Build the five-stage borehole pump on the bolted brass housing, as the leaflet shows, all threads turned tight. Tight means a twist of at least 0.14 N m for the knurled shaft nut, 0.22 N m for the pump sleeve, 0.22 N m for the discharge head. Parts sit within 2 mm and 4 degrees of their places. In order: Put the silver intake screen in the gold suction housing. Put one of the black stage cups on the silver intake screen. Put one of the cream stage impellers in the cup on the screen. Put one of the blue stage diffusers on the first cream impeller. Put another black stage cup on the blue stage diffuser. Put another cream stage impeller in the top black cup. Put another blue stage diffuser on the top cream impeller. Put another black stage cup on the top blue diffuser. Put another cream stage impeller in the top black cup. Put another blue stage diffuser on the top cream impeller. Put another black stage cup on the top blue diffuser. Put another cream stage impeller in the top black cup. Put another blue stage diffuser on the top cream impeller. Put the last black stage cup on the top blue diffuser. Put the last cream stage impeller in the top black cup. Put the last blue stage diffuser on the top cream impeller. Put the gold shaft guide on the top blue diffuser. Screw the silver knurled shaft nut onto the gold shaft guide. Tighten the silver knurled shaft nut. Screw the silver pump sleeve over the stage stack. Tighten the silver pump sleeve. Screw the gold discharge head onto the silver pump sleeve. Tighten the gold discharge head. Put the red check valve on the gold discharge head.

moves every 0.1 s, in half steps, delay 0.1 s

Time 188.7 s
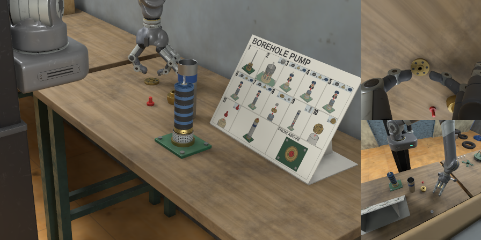C526 R476693741500600500596500472037t500469657i530625657m500529660r470625656e420555697

R500522498t500503500m500495500
R500514498t500503500m500495500
R500508500
Rt500503500m500495500
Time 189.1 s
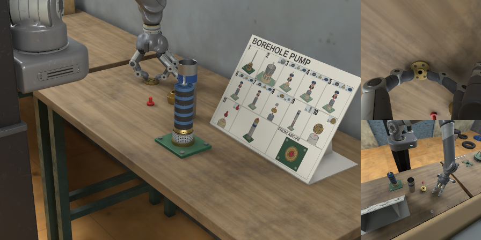C526 R476697740500600500596500472026t500473658i530625657m500522660r470625656e421558698

Rt500504500m500495500
hold
Rt500504500m500495500
Rt500504500m500495500
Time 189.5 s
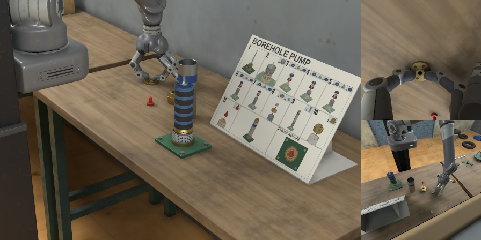C526 R476698740500600500596500472017t500477658i530625657m500517660r470625656e421558698

Rt500504500m500501500
Rt500500499m500498499r500499501
Rt500502498i500497502m500495497r500495504
R500498500t500503497i500493506m500491495r500493506
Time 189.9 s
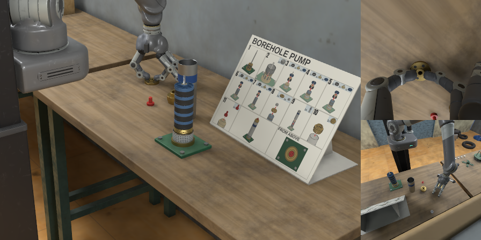C526 R476698740500600500596500472014t500479658i530625657m500516660r470625657e421558698

R502488498i500492506m500492496r500493506
R505472493t500505497i500492506m500491496r500492506e495482493
R513450480i500492506r500492506e496462482
R523430464i500492505r500492506e502444471
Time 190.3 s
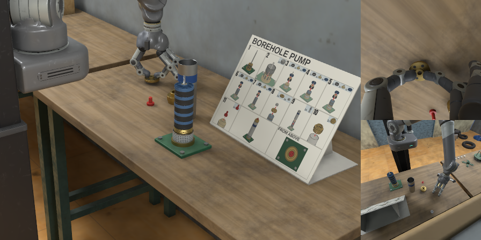C526 R477694739500600500596500472014t500478658i530616664m500515660r470616664e421556697

R532420451t500506497i500492505r500492505e505436465
R533418443i500492505r500492505e506436459
R534420437i500492505r500492505e508438456
R535424431i500492505r500492505e510440454
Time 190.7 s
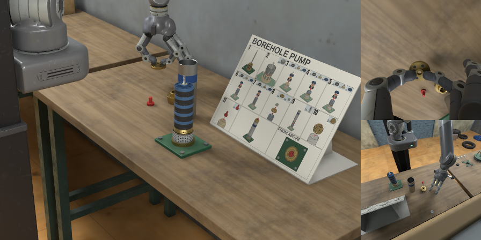C526 R484676728501600500596500472014t500478658i530606670m500515660r470606671e422542689

R534428427i500491504r500493504e510444454
R534434423e510448452
R531436419i500495502e509452450
R531440417
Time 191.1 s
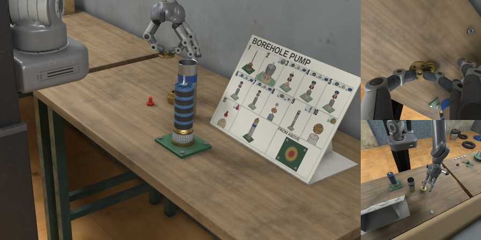C526 R491661712501600500596500472014t500478658i530596675m500515660r470599675e424529678

R528446413
R526450410
R523456406
R521460402
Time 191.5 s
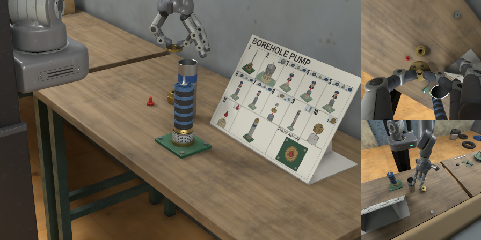C526 R497649692500600500596500472014t500478658i530595676m500515660r470598675e425518666

R516468399
R514474397
R512478395
R510482396
